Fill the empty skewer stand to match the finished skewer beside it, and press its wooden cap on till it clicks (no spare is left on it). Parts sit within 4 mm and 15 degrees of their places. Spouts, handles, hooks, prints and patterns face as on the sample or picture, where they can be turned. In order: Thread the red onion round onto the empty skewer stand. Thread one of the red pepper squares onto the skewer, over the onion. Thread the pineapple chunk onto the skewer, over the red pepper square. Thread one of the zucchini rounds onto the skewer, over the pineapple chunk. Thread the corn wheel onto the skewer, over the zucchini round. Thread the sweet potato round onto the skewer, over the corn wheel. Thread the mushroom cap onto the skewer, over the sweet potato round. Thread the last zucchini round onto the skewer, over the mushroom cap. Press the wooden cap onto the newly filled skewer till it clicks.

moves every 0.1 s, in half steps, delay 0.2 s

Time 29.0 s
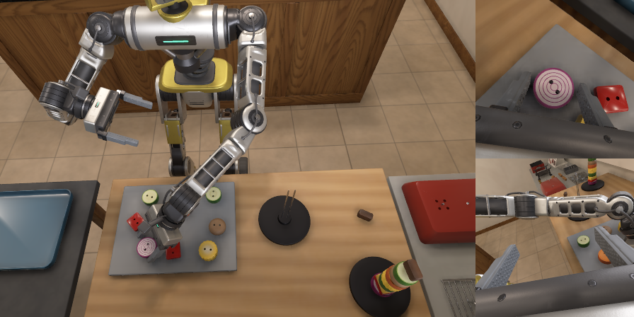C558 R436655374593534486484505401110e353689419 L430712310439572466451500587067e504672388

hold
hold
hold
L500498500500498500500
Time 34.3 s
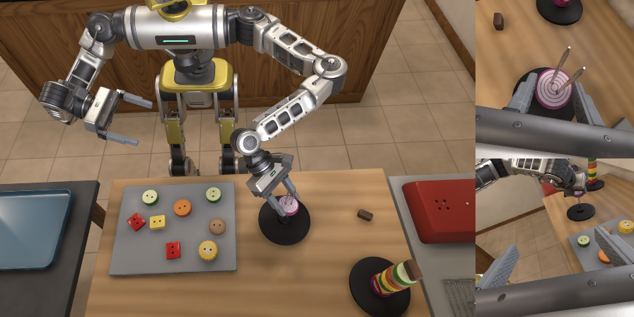C558 R436655374593534486484504401110e353690419 L530691330553571453434499425050e556644401

L500570500
L500558500
L500548500
L500542500
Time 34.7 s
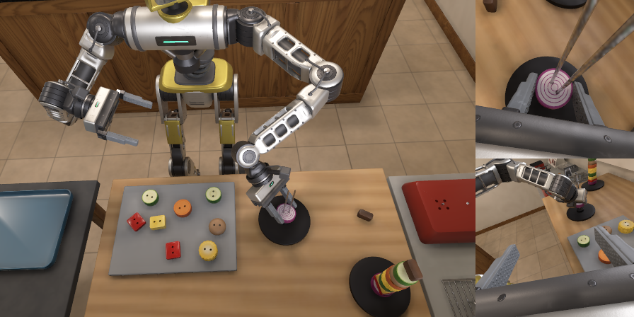C558 R436655374593534486484504401110e353690418 L530705330553571453434500425050e555649400

L500530500
hold
hold
L500510500504500501515
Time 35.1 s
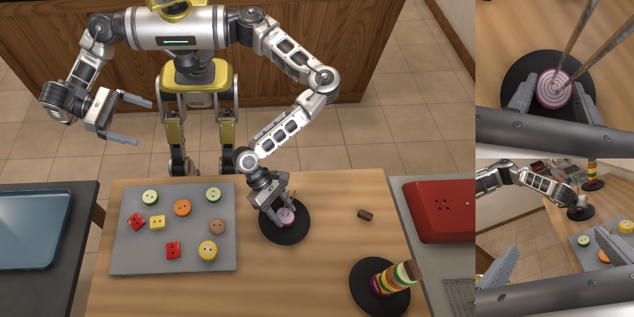C558 R436655374593534486484504401110e353690418 L530710330553571453434500425050e554651400

L500502500504500501521
L500496500
L497492503
L488492510
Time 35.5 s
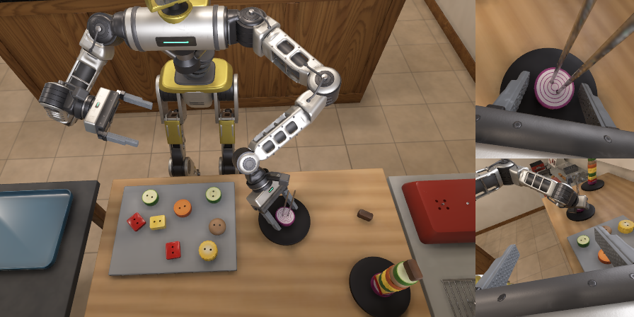C558 R437655374593534486484505401110e353690418 L530710330553572455434501425071e554651400

L476486519
L454476532
L434472539500504500500
L408480523500522500500
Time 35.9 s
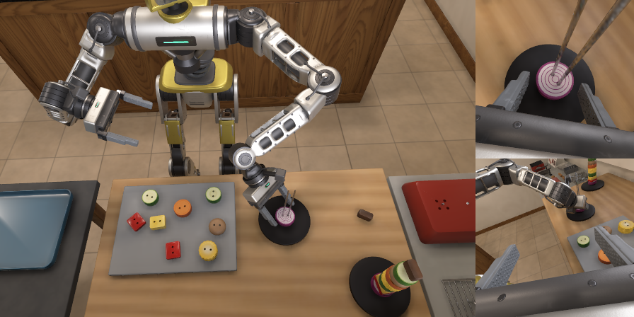C558 R437655374593534486484505401110e353690418 L526708333552572455434500425071e554650399

L392490504500540500496e466494477
L382496490500552500500e464494476
L379500487500558500494e465496478
L379502487500560500500e465494478
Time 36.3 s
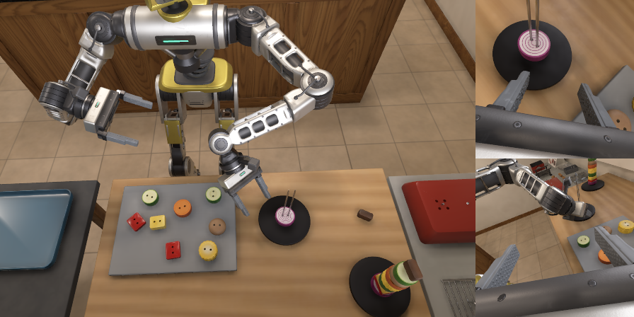C558 R437655374593534486484505401110e353689419 L506704337542572445421500439067e549649395

Re499500497 L379498487499560502500
L380498489500558500500
L378496488500558500496
L377502492500560500500
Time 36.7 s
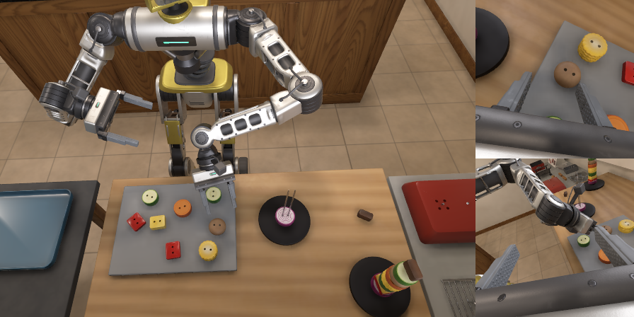C558 R436655374593534486484505401110e353690418 L480704334515572432402500479065e541648391

L379500493499560502500
L381498494499560502500
L380498495502558501496e450498485
Re500500500 L382498494500558500500e445492486
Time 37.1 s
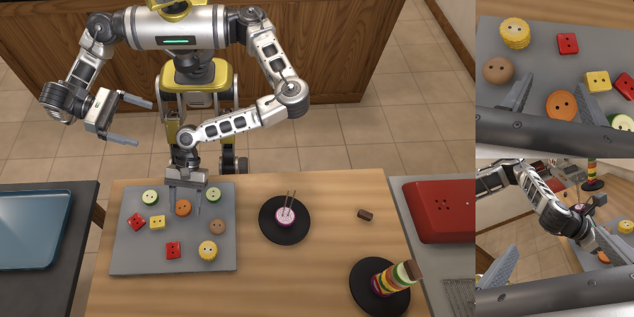C558 R437655374593534486484505401110e353689419 L454704332485572432402500522061e532648387

L388498496499556502500e443494487
L407500497499546502500e450498490
L426498498499536502500
L453500500502524501500
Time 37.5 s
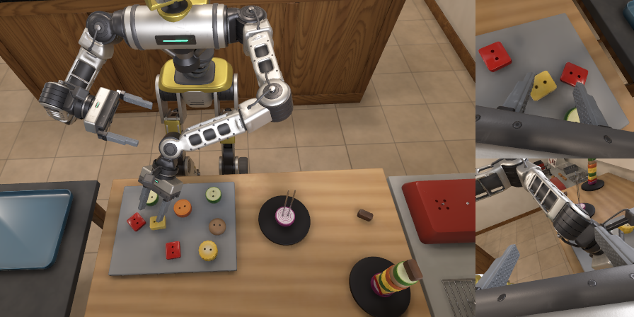C558 R436655374593534486484505401110e353689419 L430703331459572444419500559057e521647384

L474494496500514500500
L489500500500506500500
hold
hold
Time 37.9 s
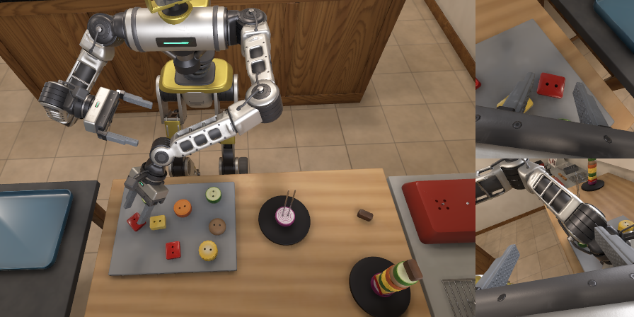C558 R437655374593534486484505401110e353690418 L421703331451572451430501571057e514647383

hold
R469498510 L498512495
R435496520 L493524491
R408494528 L490532492
R400492528 L492532493
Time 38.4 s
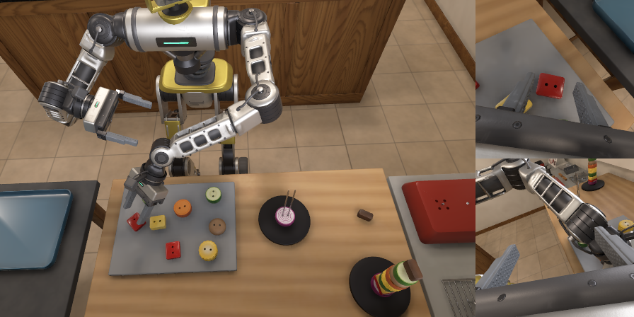C558 R434655375593534486484505401110e352690419 L421704330451572451430500571057e513647383

R408492528 L496530494
R425494523e478500541 L497526497
R456498514
L500504500
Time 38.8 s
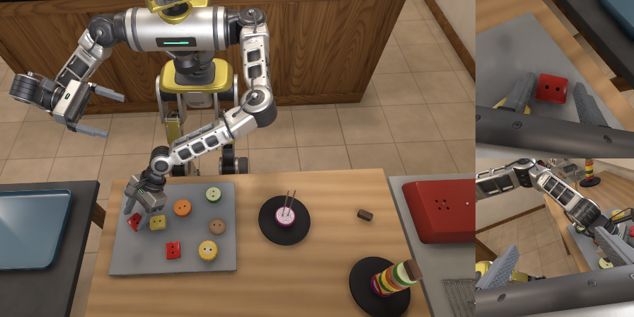C558 R415653381593534486483504401110e342688431 L419711329451572451430500571057e510652383

hold
hold
L500500500500500500485
hold
